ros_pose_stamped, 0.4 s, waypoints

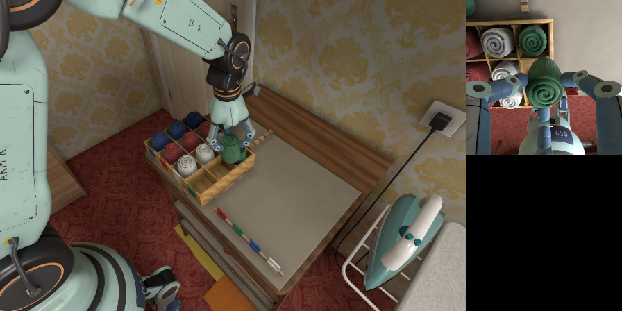R 415 111 187, 1 0 -100, -37 -93 0, 47, tips 0 -31 146, 28 16 146, -27 16 146. Base. Camera 169 -284 684, 35 54 -77, 83 -56 -1
pose: {position: {x: 0.4147, y: 0.1109, z: 0.1873}, orientation: {x: 0.982, y: -0.191, z: 0.005, w: 0.001}}
gripper: {position: 0.0469}
thumb: {thumb_x: 0.0000, thumb_y: -0.0312, thumb_z: 0.1459}
index: {index_x: 0.0277, index_y: 0.0155, index_z: 0.1461}
middle: {middle_x: -0.0274, middle_y: 0.0156, middle_z: 0.1458}
base: {forward: 0.0000, left: 0.0000, turn_left: 0.000}

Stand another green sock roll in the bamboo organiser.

pose: {position: {x: 0.3880, y: 0.1263, z: 0.1567}, orientation: {x: 0.982, y: -0.191, z: 0.001, w: 0.000}}
gripper: {position: 0.0314}
thumb: {thumb_x: 0.0000, thumb_y: -0.0192, thumb_z: 0.1419}
index: {index_x: 0.0126, index_y: 0.0073, index_z: 0.1400}
middle: {middle_x: -0.0124, middle_y: 0.0075, middle_z: 0.1398}
